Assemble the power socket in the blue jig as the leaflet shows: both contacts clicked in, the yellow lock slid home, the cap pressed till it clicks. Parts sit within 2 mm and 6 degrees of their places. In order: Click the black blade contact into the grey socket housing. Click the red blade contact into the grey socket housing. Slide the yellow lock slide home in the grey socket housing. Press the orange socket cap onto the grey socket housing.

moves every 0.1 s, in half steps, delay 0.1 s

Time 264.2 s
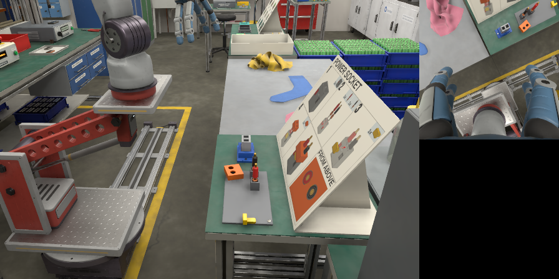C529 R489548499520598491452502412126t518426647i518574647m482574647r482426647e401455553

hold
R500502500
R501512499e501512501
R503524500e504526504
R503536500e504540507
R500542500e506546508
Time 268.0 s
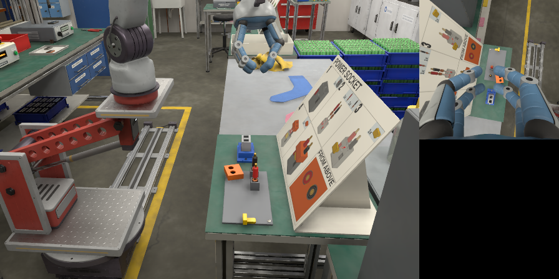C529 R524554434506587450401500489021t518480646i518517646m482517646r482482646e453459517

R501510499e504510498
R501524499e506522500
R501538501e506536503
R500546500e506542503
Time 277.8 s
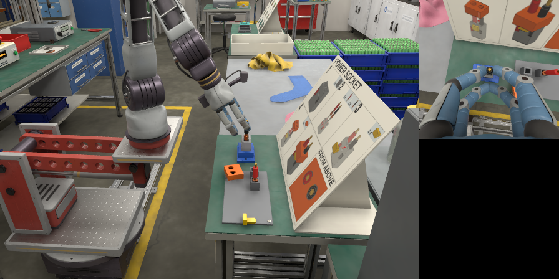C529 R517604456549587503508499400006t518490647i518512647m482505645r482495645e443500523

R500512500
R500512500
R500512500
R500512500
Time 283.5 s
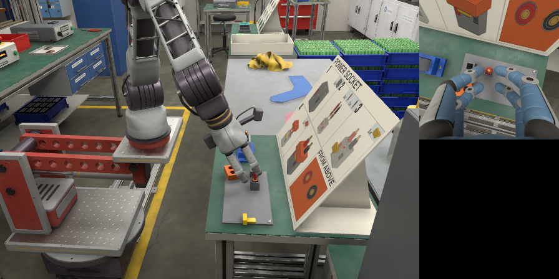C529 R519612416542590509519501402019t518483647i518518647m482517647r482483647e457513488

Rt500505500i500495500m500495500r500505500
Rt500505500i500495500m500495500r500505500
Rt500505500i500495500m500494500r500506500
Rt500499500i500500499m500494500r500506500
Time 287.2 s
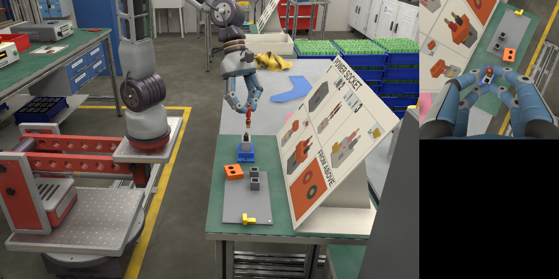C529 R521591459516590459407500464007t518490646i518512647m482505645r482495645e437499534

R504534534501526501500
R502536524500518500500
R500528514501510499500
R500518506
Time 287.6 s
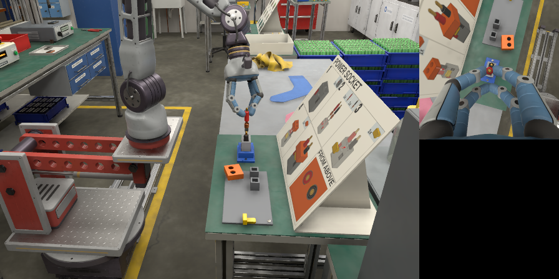C529 R521597465508590456402499480007t518490646i518512647m482505645r482495645e440499533

hold
R501502501500500500500
hold
hold
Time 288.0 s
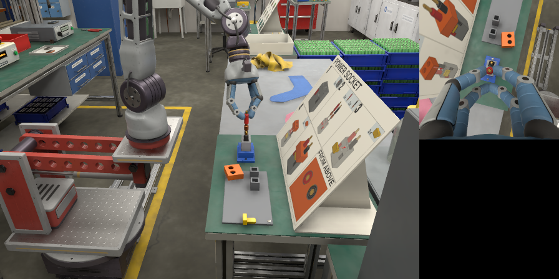C529 R521598466508590457402500481007t518490646i518512647m482505645r482495645e441500533

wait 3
R500502500
R500508500500502503500
R501512499
R501512499500502503500
R500512500501502501500
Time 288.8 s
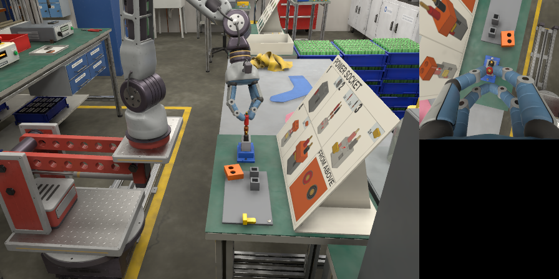C529 R521600465507590457402498482007t518490646i518512647m482505645r482495645e442500532

R500512500
R500512500
R500512500
R500514500
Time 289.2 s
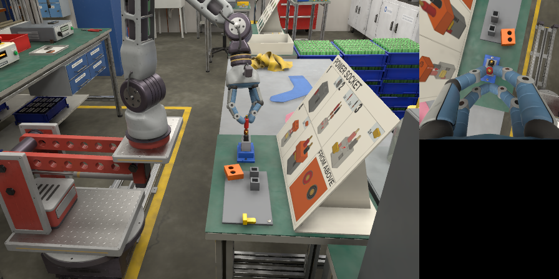C529 R521602465506590457402498483007t518490646i518512647m482505645r482495645e444500531

R500514500
R500512500
R500512500
R500512500
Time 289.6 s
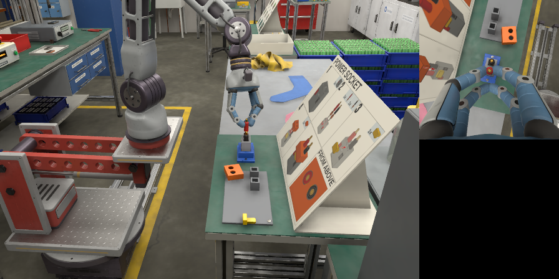C529 R521605465506590457402498483007t518490646i518512647m482505645r482495645e445500531

R500512500
R500512500
R500512500
R500512500
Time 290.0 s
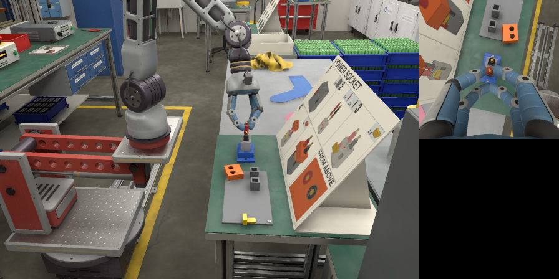C529 R521607465506590457402498483007t518490646i518512647m482505645r482495645e447500530

R500512500
R500512500
R500512500
R500512500
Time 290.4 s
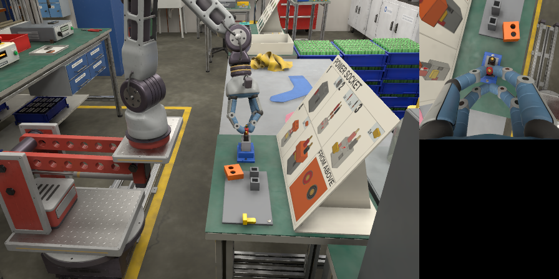C529 R521610465506590457402498483007t518490646i518512647m482505645r482495645e448500529

R500512500
R500512500
R500512500
R500516500
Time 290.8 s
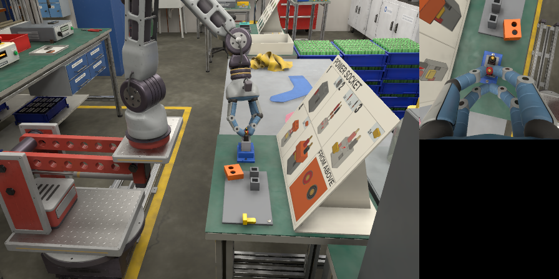C529 R521612465506590457402498483006t518490646i518512646m482505645r482495645e449501529

R499520501
R499520501
hold
hold
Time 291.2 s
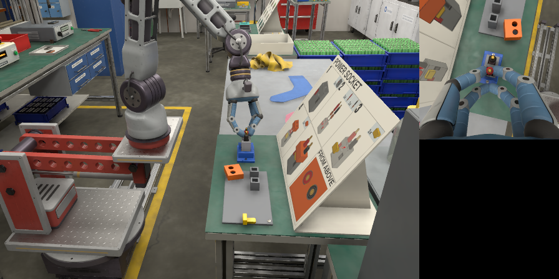C529 R521612465506590456402498483006t518491646i518513646m482505645r482495645e449501529

R500508500t500516493i500476489m500480489r500520489
R500502500t500505498i500492497m500494497r500506497
R500500500t500499500i500499500m500501500r500499500
Ri500500499
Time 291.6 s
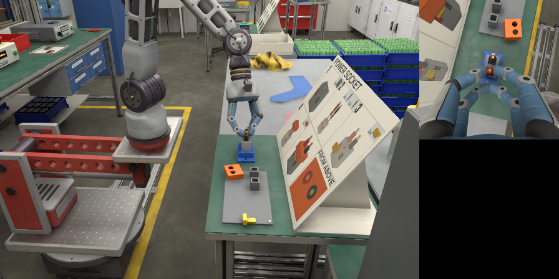C529 R521612465506590457402498483008t518490646i518514646m482506645r482494645e449501529

Rt500499500i500500499
R501498499m500500499r500500499
R501482499t500497500i500502500m500502500r500498500
R500462497t500492499i500507500m500509500r500491500
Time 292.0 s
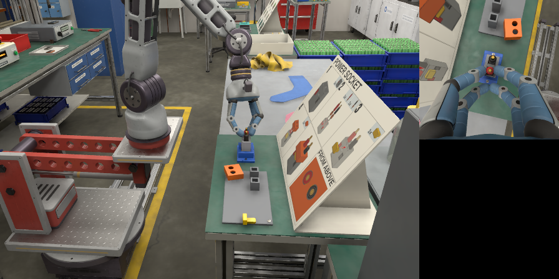C529 R521612465506590457402498483011t518488646i518515646m482507645r482493645e449501529

R497436489503494500500t500492500i500507501m500510501r500490501
R495426476504488501500t500499500i500501500m500505501r500494501
R490442455507476501500t500499501i500502501m500505501r500495501
R489476437510468504500t500496501i500504501m500507501r500493501
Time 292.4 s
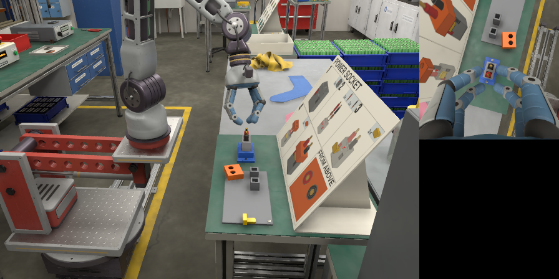C529 R521600462508591460403498477022t518482646i518520646m482516646r482484646e444500531

R487502424510464504500t500493500i500507500m500509500r500491500
R485514423511462505500t500494500i500505500m500507500r500493500
R485518423510460507500i500502500
R485520423510460507500
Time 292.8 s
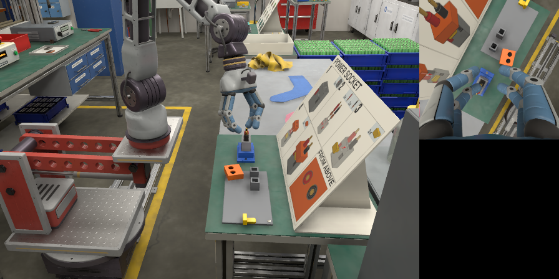C529 R518600448514594470411499454034t518476647i518526647m482524646r482476646e446500527

R488520422510462507500i500499500
R488518422509462508500
R488520422507462510500
R488520422507462510500
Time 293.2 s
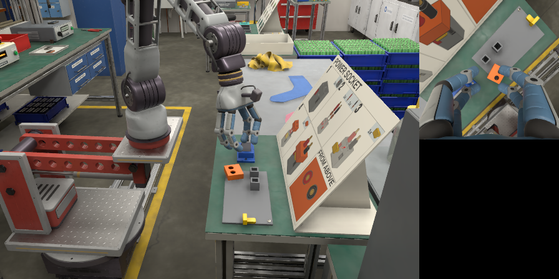C529 R516604433516597481427499432035t518475647i518525647m482525646r482475646e452503515

R490520421507462510500
R490518421507462510500
R491520420507462510500
R492520421506462511500
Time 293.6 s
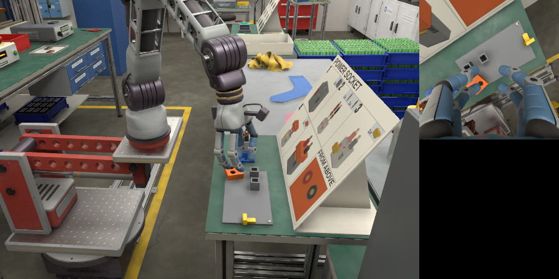C529 R514608418513599491447499415034t518475647i518525647m482525646r482475646e458508500

R492520421505462513500
R491518422505462513500
R491520422503462511500
R494518425503464511500
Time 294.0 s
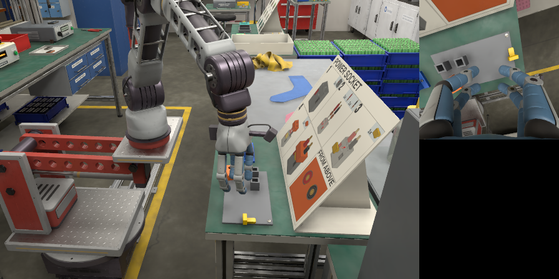C529 R512611402507600498472500404034t518475647i518525647m482525646r482475646e464517484

R496516435502470510500
R497514448500476508500
R498510465499482507500
R498506476499488504500
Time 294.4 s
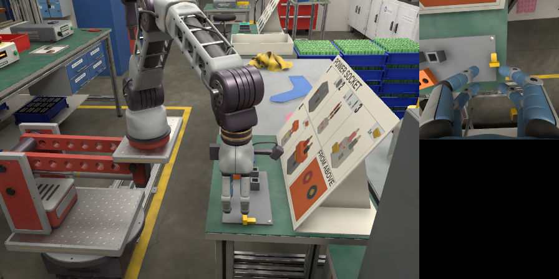C529 R511615390501600500491500400034t518475647i518525647m482525646r482475646e468527473

R498502487500494503500
hold
hold
hold
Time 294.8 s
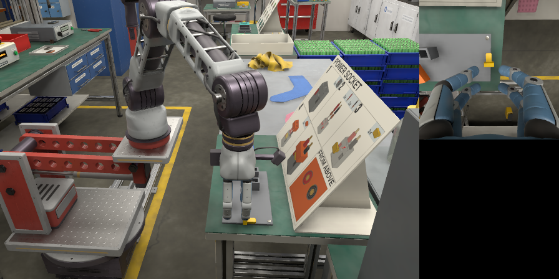C529 R510615388499600500495500400034t518475647i518525647m482525646r482475646e469530470

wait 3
R501512499
R501524499
R503532500
R501528501t500502500i500498500m500499500r500501500
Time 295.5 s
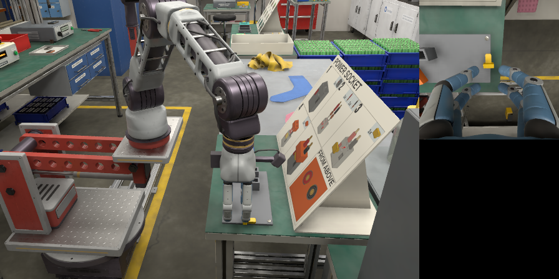C529 R511617387499600500495500400034t518475647i518525647m482525646r482475646e470531469

R500524500t500505500i500494500m500495500r500505500
R499516499t500505500
R500508500t500505500i500494500m500495500r500505500
Rt500505500i500494500m500495500r500505500
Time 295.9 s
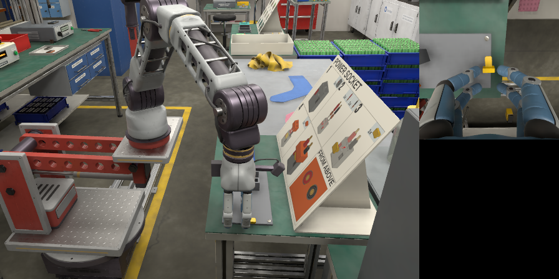C529 R511622388499600500495500400026t518479647i518521647m482521646r482479646e470532468

Rt500505500i500494500m500495500r500505500
Rt500502500i500497500m500495500r500505500
Rt500500499i500499499m500495500r500505500
Rm500495500r500505500
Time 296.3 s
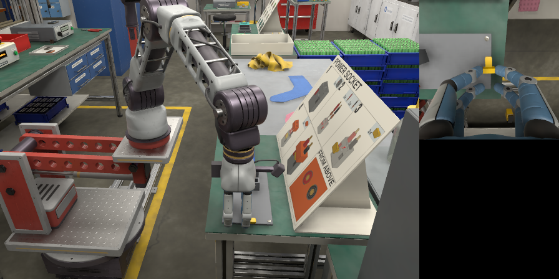C529 R511622388499600500495500400019t518482647i518518648m482516646r482484646e470532468

Rm500495500r500505500
Rm500495500r500505500
Rt500499500m500495500r500505500
Rm500495500r500505500
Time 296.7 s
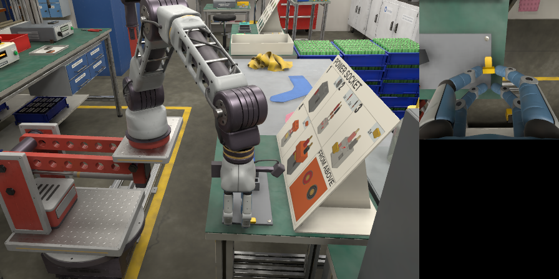C529 R511622388499600500495500400020t518482646i518518647m482510647r482490647e470532468

Rm500495500r500505500
Rt500506498i500491497m500493496r500507496
Rt500512496i500483494m500485492r500515492
R500490500t500517493i500476489m500478487r500522487
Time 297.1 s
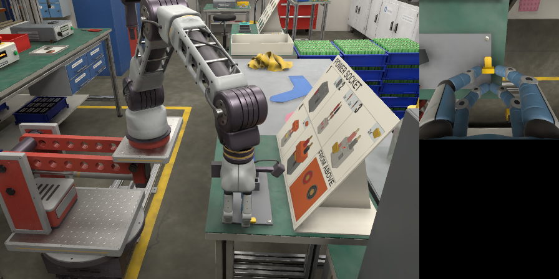C529 R511622388499600500495500400020t518481646i518517646m482506647r482494647e470532468

R499472501t500516494i500478490
R498456520m500480489r500520489
R497452552
R494458585500500497500i500478490
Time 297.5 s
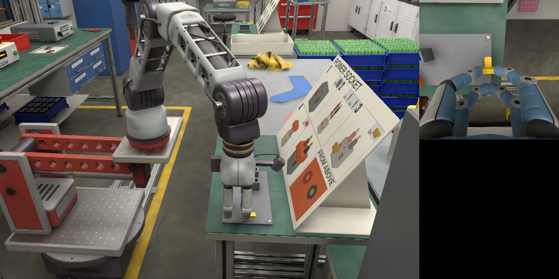C529 R510618389499600500495500400016t518483646i518515646m482505646r482495645e469530470

R493472606
R490484615500502500500
R493490618
R490488618501502501500
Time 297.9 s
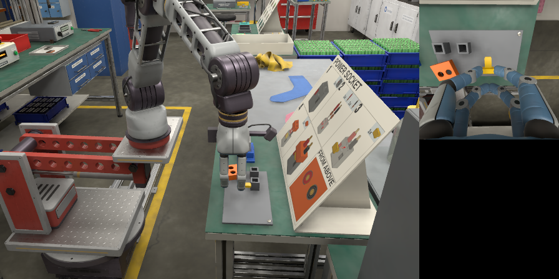C529 R509612408500600500495499400016t518483646i518515646m482505646r482495645e465517486

R492488619503502500500
R492488616
R493490618501502499500
R493494615
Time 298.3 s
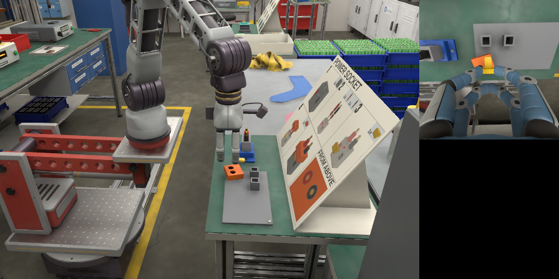C529 R508609432500600500494500400016t518483646i518515646m482505646r482495645e458507503

R491500611500502500500
R492512592501502501500
R493524571
R497532544
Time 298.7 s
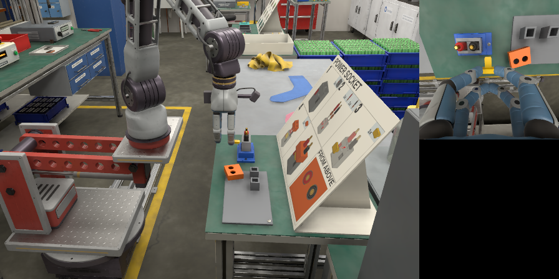C529 R506609453500600499492499400016t518483646i518515646m482505646r482495645e451502517

R499526524
R500516511
hold
hold
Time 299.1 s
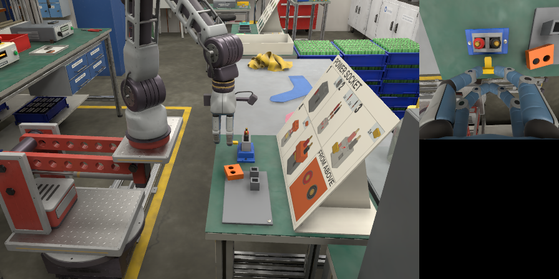C529 R505614460499600500492500400016t518483646i518515646m482505646r482495645e451502519

hold
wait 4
R503500500499502499500
R507500498497502497500
R510500498496500496500
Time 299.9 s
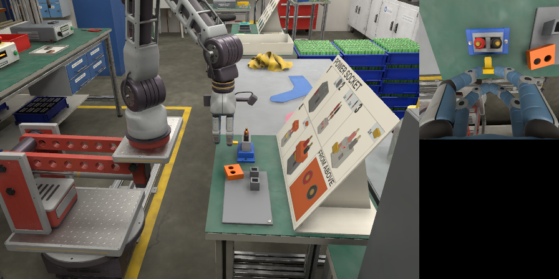C529 R506615460500600500492500400016t518483646i518515646m482505646r482495645e451502519

R513500498
R513500498
R513502498
R511500500
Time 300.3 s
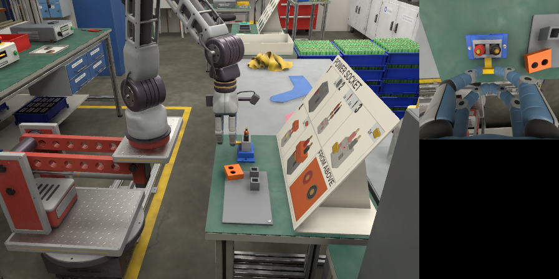C529 R508615459501600498492498400016t518483646i518515646m482505646r482495645e451502519

R514500500
R514500500
R511502500
R506500500
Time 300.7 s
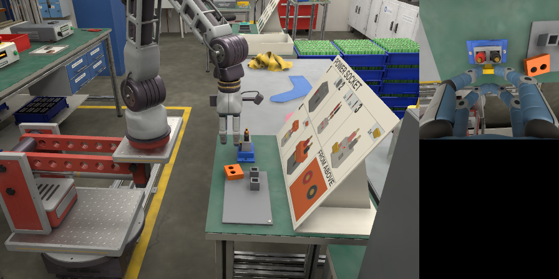C529 R511615459501600498492498400016t518483646i518515646m482505646r482495645e453502518

hold
hold
hold
Rt500508497i500489496m500489495r500510495
R499500499t500499500i500499500m500499500r500501500
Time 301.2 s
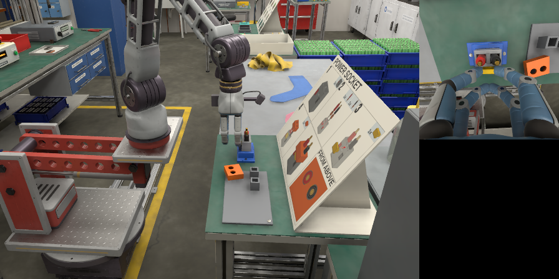C529 R511615459501600498492498400016t518483646i518515646m482505646r482495645e453502518

Ri500501500m500501500r500499500
hold
Rt500500499i500501499m500501499r500500499
R499502501t500499500r500499500
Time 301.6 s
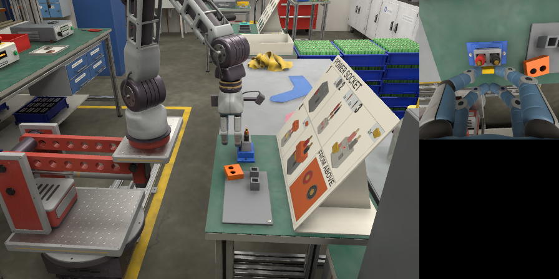C529 R511615459501600498492498400020t518481646i518517646m482507646r482493646e453502518

R490502502503500500500t500495500i500504500m500505500r500495500
R480502503t500499501i500500501m500504501r500495501
R479502502503502500500t500503501i500497501
R484502502503500500500t500508501
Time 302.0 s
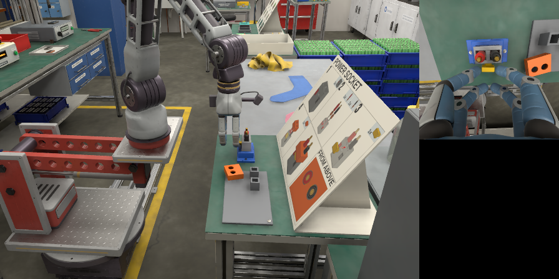C529 R509615459502600499492499400026t518478646i518519646m482510646r482489646e452502518

R492502500t500505500i500495500
Rt500506500i500495500
Rt500506498i500491497m500493497r500508497
R501500499t500502500i500499500m500501500r500501500
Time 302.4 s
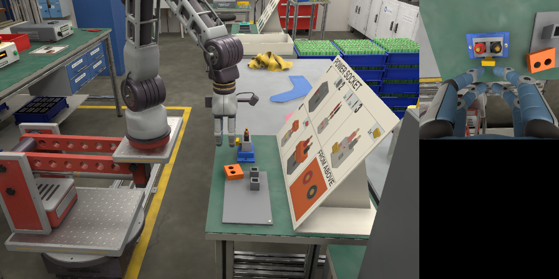C529 R507615460502600500492500400013t518485647i518514647m482511647r482488647e451502519

R507500498t500501500i500500501r500499500
R511500500i500502501
R514500500
R513500498
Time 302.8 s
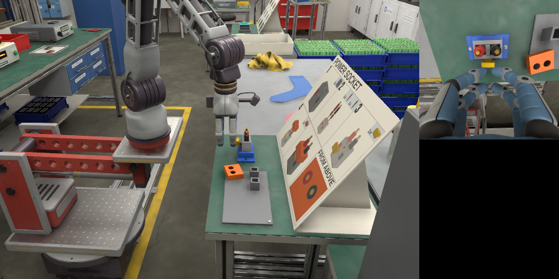C529 R508615459502600500492500400008t518488647i518512647m482511646r482489646e452502518

R508500500
hold
hold
Rt500499500
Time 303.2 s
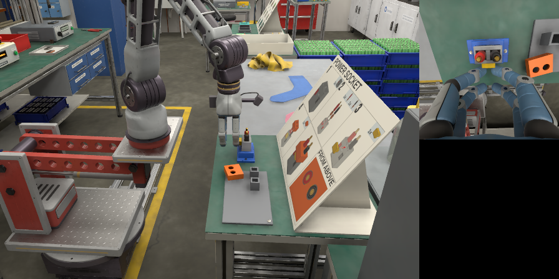C529 R510615459502600500492500400007t518489647i518512646m482512646r482488646e453503517

hold
R494496500
R482486499
R474478486500496508500t500496500i500504500m500504500r500496500
R474478467502490518500t500493500i500507500m500507500r500493500
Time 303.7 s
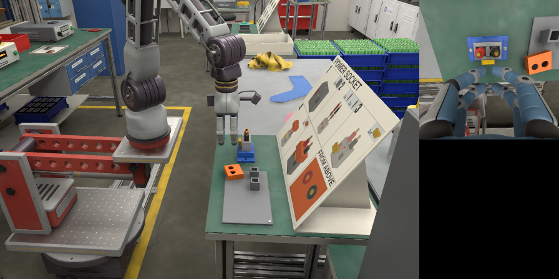C529 R508613459502600500492500400008t518488647i518512646m482512646r482488646e452502518

R486488448502486527500t500490500i500511500m500510500r500490500
R497496439501484531500t500489500i500512500m500511500r500488500
R508504436498482534500t500489500i500512500m500512500r500488500
R510506435498482534500t500489500i500512500m500512500r500488500
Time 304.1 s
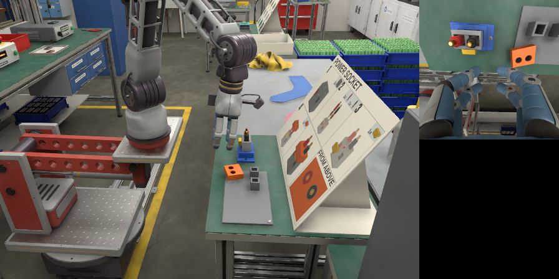C529 R505611449483599500502501400032t518476647i518523646m482523646r482477646e457504512

R510508438497482533500t500489500i500512500m500512500r500488500
R510506440496482530500t500491500i500510500m500510500r500490500
R509506450495484526500t500494500m500507500
R506504459496488521500
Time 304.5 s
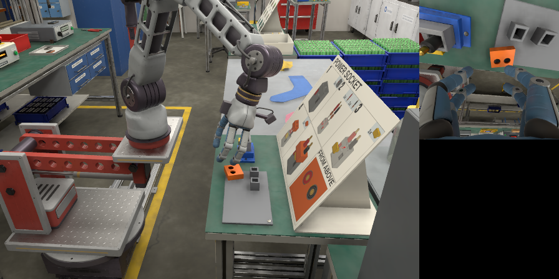C529 R506612436463593496514501401057t518463647i518536647m482536646r482464646e469511501

R505504472496492516500
R502502480496494510500
R501502490497496506500
hold
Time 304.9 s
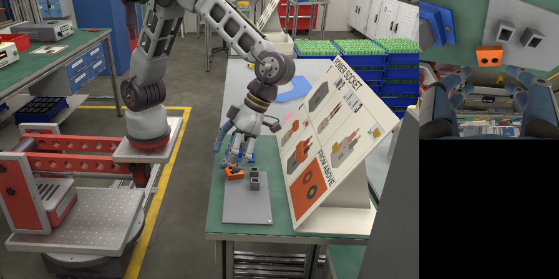C529 R507612431454589491519500402061t518462647i518538646m482538646r482462646e475515497

hold
hold
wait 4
R500510500
R500522500
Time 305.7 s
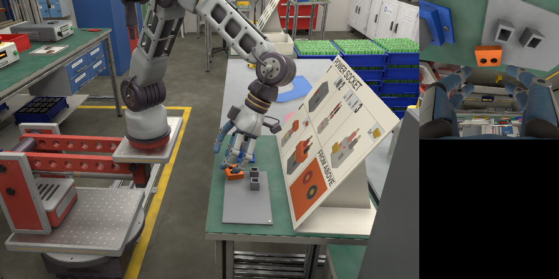C529 R507613431454588491520500402061t518462647i518538646m482538646r482462646e475516497

R501532499
R501530499t500502500i500498500m500498500r500502500
R500524500t500505500i500495500m500495500r500505500
R499516501t500509500i500491500m500491500r500509500
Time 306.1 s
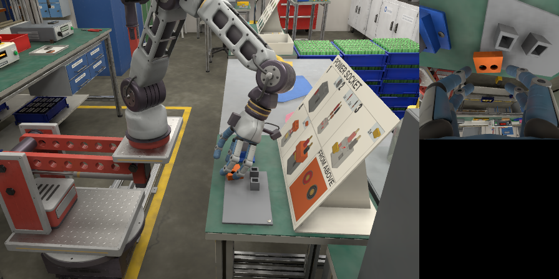C529 R507618431454588491520500402060t518462647i518538646m482538646r482462646e477517495

R500508500t500511500i500489500m500489500r500511500
Rt500511500i500488500m500488500r500512500
Rt500499500i500499500m500488500r500512500
Rt500506498i500492498m500494499r500505499
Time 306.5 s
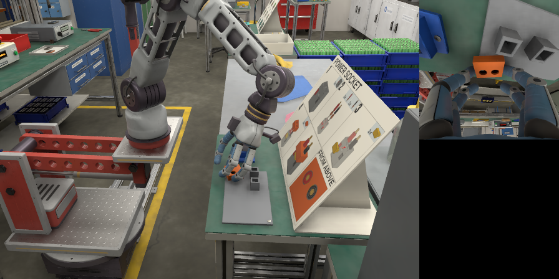C529 R507620431454588491520500402044t518470647i518531647m482527647r482473646e477517495

Rt500517494i500476492m500483493r500517493
Rt500528490i500463485m500472486r500528486
Rt500529488i500460482m500472485r500528485
Rt500531488i500458481m500481490r500519490
